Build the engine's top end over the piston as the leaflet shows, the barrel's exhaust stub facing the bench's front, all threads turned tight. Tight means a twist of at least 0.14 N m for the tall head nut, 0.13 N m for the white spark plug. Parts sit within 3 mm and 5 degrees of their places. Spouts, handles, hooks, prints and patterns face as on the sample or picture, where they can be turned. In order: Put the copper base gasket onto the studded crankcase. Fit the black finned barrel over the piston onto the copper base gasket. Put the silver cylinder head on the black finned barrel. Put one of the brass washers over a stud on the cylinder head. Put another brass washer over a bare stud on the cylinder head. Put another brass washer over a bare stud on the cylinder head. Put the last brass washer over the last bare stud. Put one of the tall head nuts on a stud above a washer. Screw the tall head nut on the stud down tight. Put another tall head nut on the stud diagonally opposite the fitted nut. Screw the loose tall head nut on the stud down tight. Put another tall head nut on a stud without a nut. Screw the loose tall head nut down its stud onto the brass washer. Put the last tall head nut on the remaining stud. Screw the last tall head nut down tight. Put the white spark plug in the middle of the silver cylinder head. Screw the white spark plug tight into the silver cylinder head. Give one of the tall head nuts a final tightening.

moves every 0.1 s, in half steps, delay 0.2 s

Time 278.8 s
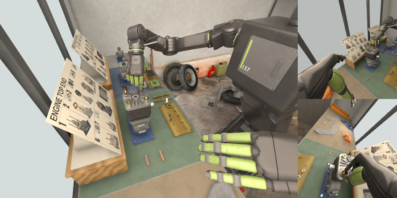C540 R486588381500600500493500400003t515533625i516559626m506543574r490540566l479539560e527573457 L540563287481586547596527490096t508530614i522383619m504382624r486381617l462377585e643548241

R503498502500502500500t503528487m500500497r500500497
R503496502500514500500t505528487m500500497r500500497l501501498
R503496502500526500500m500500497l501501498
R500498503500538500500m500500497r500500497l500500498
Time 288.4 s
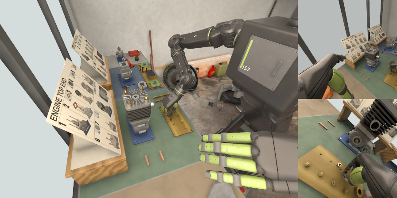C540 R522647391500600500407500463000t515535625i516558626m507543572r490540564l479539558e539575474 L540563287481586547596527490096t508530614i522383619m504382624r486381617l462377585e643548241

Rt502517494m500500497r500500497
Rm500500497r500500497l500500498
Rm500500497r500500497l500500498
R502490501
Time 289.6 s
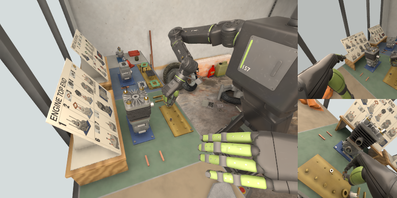C540 R521624391500600500410500456000t515536624i516558626m507544563r490541557l478541552e539565478 L540563287481586547596527490096t508530614i522383619m504382624r486381617l462377585e643548241

R480406490500464500500
R482408491498464499500
R482408491498464499500
R479414492501464498500
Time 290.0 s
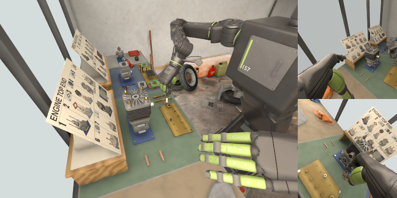C540 R516601388500600500426500432000t515536624i516558626m507545563r490542556l478541551e541553482 L540563287481586547596527490096t508530614i522383619m504382624r486381617l462377585e643548241

R473420490501464498500
R464432488500464500500e485476484
R454444488500464500500e478482479
R442458487500464500500e473486472
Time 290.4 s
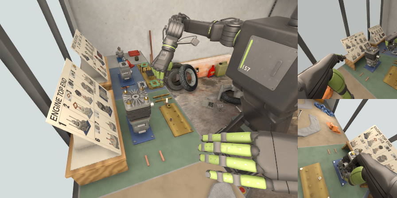C540 R510585386500600500444501417000t515536624i516558626m507545563r490542556l478541551e539548481 L540563287481586547596527490096t508530614i522383619m504382624r486381617l462377585e643548241

R435474483498464499500e466496462
R425486483499464502500
R416496482499464502500
R410500483499464502500t503517494m500501500r500501499
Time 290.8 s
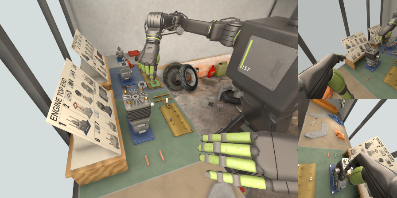C540 R495578382501600500472500404000t515536624i516558626m507545563r490542556l478541551e531546472 L540563287481586547596527491096t508530614i522383619m504382624r486381617l462377585e643548241

R410504483502464501500
R413502482500466503500
R421502485499468502500
R437504490499474502500
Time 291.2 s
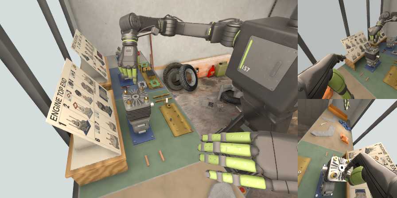C540 R478578378501600500495500400001t516536624i516558626m507545563r490543556l478542551e524547460 L540563287481586547596527490096t508530614i522383619m504382624r486381617l462377585e643548241

R459508494500482503500e484492445
R481506498500490503500
hold
R500500503
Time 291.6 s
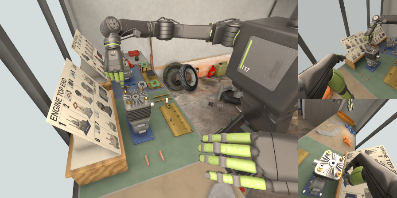C540 R465580375500600500513500401001t516536624i516558626m507545563r490543555l478542551e517546443 L540563287481586547596527490096t508530614i522383619m504382624r486381617l462377585e643548241

R500500503502500501500
hold
hold
hold
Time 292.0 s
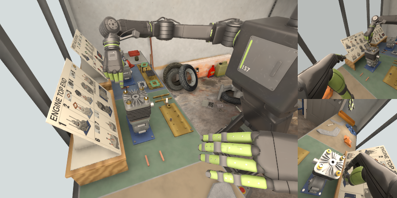C540 R465580376500600500514500401001t516536624i516558626m507545563r490543555l478542551e517547443 L540563287481586547596527490096t508530614i522383619m504382624r486381617l462377585e643548241

hold
R505498504497500500500
R506502505496500499500
R509506504496500499500
R510508503496500499500
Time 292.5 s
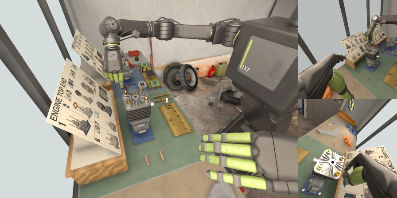C540 R465580376500600500514500401001t516536624i516558626m507545563r490543555l478542551e517547443 L540563287481586547596527490096t508530614i522383619m504382624r486381617l462377585e643548241

R508508503
R508506503497500500500
R506508502
R503510502498500499500
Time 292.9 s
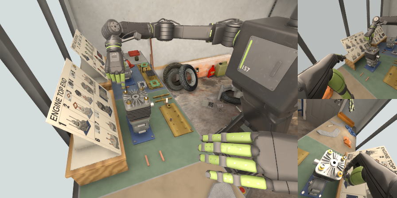C540 R467582376500600497514497401001t516536624i516558626m507545563r490543555l478542551e518549445 L540563287481586547596527490096t508530614i522383619m504382624r486381617l462377585e643548241

R502510501
R502508501
R502506501
R502504504
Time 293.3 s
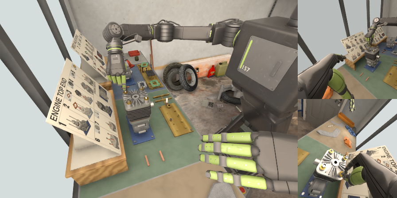C540 R467585376501600496514496401001t516536624i516558626m507545563r490543555l478542551e518550446 L540563287481586547596527491096t508530614i522383619m504382624r486381617l462377585e643548241

R502502504
R503502502
R502502501
R502504501
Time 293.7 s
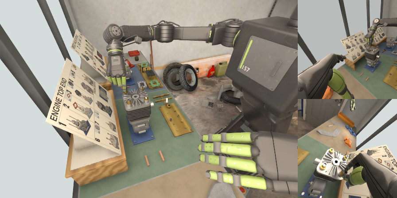C540 R467586376501600496514496401001t516536624i516558626m507545563r490543555l478542551e518551447 L540563287481586547596527490096t508530614i522383619m504382624r486381617l462377585e643548241

hold
R502502501
R502504501
R502506501
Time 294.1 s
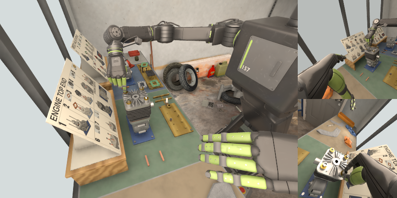C540 R467587376501600496514496401001t516536624i516558626m507545563r490543555l478542551e518551447 L540563287481586547596527490096t508530614i522383619m504382624r486381617l462377585e643548241

R502498501
hold
hold
hold
hold
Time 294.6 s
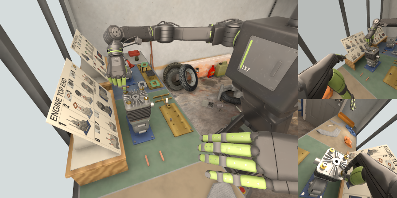C540 R467587376501600496514496401001t516536624i516558626m507545563r490543555l478542551e518551446 L540563287481586547596527490096t508530614i522383619m504382624r486381617l462377585e643548241

hold
R502500501500526500500
R502500504500554500500t503518494i503482493
R502500504500572500500
R503500502500580500500
R503500502499576502500
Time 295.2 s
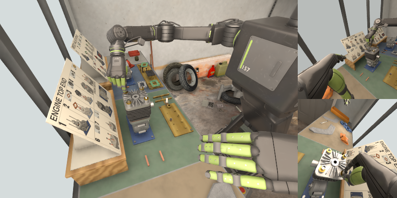C540 R467587376500600496494496400001t516536624i517558626m507545563r490543555l478542551e520552452 L540563287481586547596527490096t508530614i522383619m504382624r486381617l462377585e643548241

R503500502499566502500i501481492e510480520
R502500501500546500500
R502500501498528499500
R502500501498514499500
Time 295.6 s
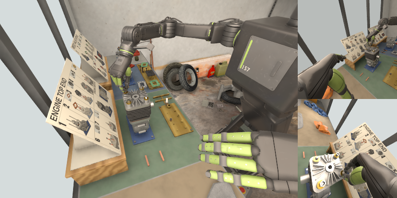C540 R467587376497600497443496418001t516536625i518558626m507545563r490543555l478542551e524548460 L540563287481586547596527490096t508530614i522383619m504382624r486381617l462377585e643548241

hold
hold
Rt504516495i502485494
Rt501507498i500493498
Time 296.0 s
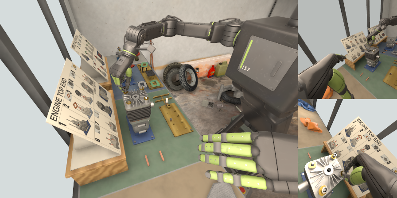C540 R467587376497600497433496426001t516536625i517558626m507545563r490543555l478542551e524547461 L540563287481586547596527490096t508530614i522383619m504382624r486381617l462377585e643548241

Rt500499500i500501500
Rt500497500i500503500
Rt500495500i500504500
Rt500493499i499507499m500498503r500499504l500499503
Rt500496499i499505499m500498507
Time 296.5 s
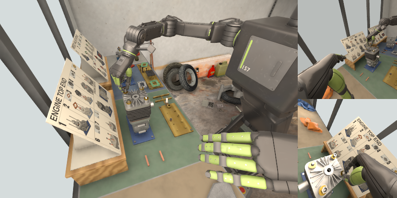C540 R467587376497600497433496426004t515534625i517560626m507545563r490543555l478542551e524547461 L540563287481586547596527490096t508530614i522383619m504382624r486381617l462377585e643548241

Rt500498500i499502500m500498507r500498507l501498506
Ri499500500m499500506r500499504
R502496501504500498500i499499500m499500502r500500504l500500503
R502498501506500495500t500501500m500500502r500500502l500500502
